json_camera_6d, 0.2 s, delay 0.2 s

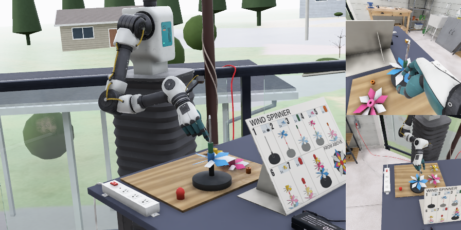R 118 73 1509, 55 82 18, -4 23 -97, 19, tips 15 23 124, 15 71 126, 6 44 73, -10 41 65, -22 39 59. Base. Camera 595, -6 -97 -24
{"arm": {"position": [0.118, 0.073, 1.509], "rotation": [0.836, -0.526, -0.158, -0.035, 0.235, -0.971], "gripper": 0.019, "thumb": [0.015, 0.023, 0.124], "index": [0.015, 0.071, 0.126], "middle": [0.006, 0.044, 0.073], "ring": [-0.010, 0.041, 0.065], "little": [-0.022, 0.039, 0.059]}, "base": [0.000, 0.000, 0.000]}

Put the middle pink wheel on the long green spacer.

{"arm": {"position": [0.183, 0.089, 1.576], "rotation": [0.819, -0.573, 0.038, 0.196, 0.216, -0.956], "gripper": 0.024, "thumb": [0.015, 0.021, 0.124], "index": [0.015, 0.073, 0.125], "middle": [0.006, 0.044, 0.074], "ring": [-0.010, 0.041, 0.065], "little": [-0.022, 0.039, 0.059]}, "base": [0.000, 0.000, 0.000]}
